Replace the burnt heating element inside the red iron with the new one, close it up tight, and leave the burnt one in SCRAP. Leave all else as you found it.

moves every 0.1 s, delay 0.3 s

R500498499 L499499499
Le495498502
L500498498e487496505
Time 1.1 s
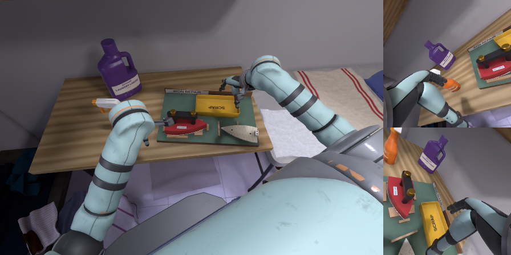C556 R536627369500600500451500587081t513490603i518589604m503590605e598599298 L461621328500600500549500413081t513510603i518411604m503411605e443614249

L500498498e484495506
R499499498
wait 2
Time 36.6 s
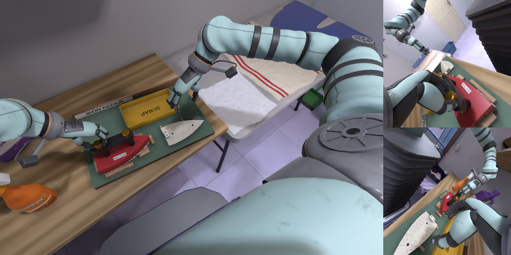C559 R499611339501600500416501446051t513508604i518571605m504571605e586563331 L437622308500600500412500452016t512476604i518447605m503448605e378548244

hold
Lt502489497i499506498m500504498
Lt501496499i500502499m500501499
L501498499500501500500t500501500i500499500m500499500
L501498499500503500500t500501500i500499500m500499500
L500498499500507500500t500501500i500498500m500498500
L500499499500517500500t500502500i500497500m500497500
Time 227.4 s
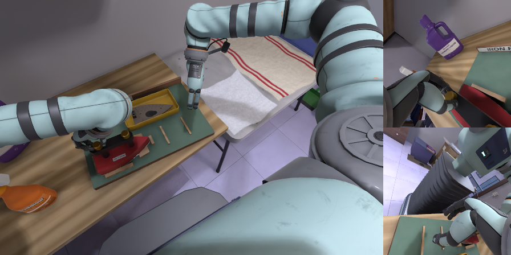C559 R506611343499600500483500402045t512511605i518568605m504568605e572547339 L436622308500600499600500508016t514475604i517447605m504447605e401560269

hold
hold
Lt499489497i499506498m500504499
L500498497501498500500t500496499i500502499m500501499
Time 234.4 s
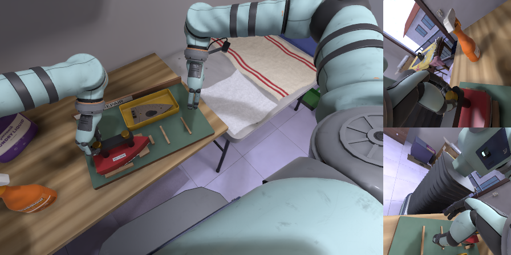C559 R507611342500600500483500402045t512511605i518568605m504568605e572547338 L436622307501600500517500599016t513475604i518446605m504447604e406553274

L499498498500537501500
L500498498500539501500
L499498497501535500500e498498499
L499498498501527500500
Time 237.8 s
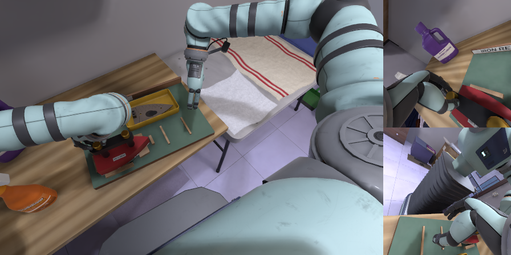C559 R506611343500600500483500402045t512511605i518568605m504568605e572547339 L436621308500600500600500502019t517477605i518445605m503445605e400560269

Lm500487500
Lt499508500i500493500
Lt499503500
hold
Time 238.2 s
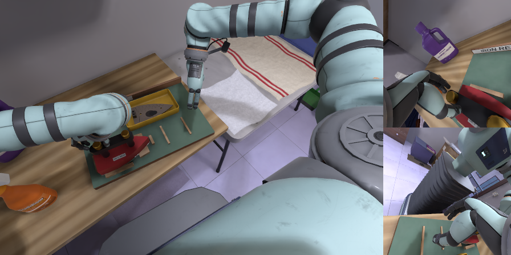C559 R507611343500600500483500402045t512511605i518568605m504568605e572547339 L436622308500600500600500502047t514491604i517430606m503432605e400560269

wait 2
L500497498
L500495498
L500490499
L500483499500499500500
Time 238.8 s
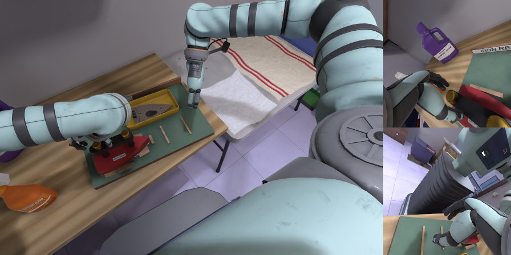C559 R507611343500600500483500402045t512511605i518568605m504568605e572547339 L436622308500600500600500502057t513496605i517426605m503427605e400560269

L499476497500497500500
L498472494500495500500
L492475487500491500500
L487480478500488500500e491468493
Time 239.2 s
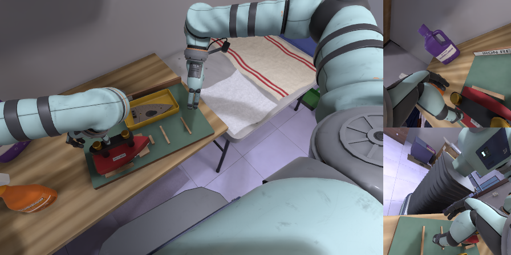C559 R507611343500600500483500402045t512511605i518568605m504568605e572547339 L436616307500600500600500503057t513496605i517426605m503427605e400556270

L484483473500484500500e490469490
L482485471499482500500
L482487470499481500500
L483489472500481500500
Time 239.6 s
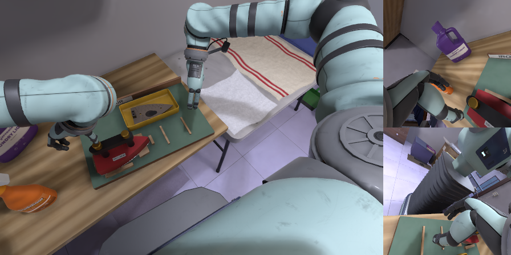C559 R506611343500600500483500402045t512511605i518568605m504568605e572547339 L432607301500600501598500518057t513496605i517426605m503427605e398542268

L487491478500481500500
L491493484499482500500
L495496491499489500500
L499498497
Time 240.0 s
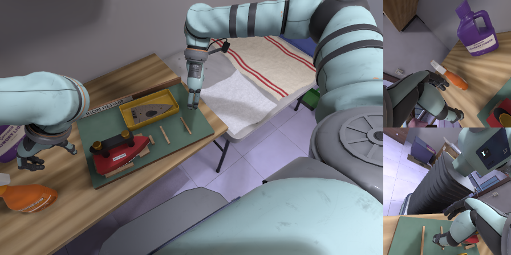C559 R507611343500600500483500402045t512511605i518568605m504568605e572547339 L425602289500600501589500545057t513496605i517426605m503427605e392532262

L500498499500499500500
hold
L500499499
hold
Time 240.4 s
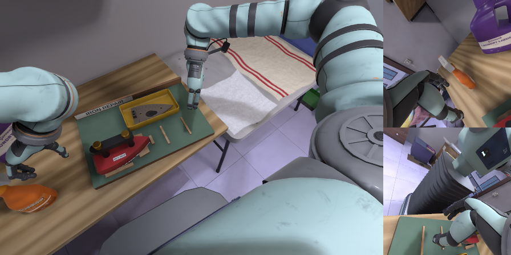C559 R507611343500600500483500402045t512511605i518568605m504568605e572547339 L423601286500600500582500557057t513496605i517426605m503427605e391529259

hold
hold
hold
hold
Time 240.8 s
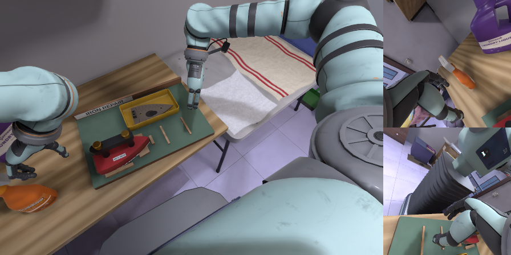C559 R506611343500600500483500402045t512511605i518568605m504568605e572547339 L423601287500600500582500557057t513496605i517426605m503427605e391529260

hold
hold
hold
hold
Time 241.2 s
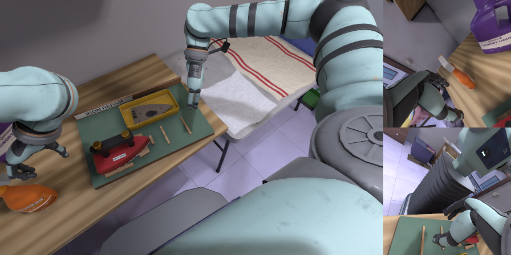C559 R507611343500600500483500402045t512511605i518568605m504568605e572547339 L423601287500600500582500557057t513496605i517426605m503427605e391529259

done
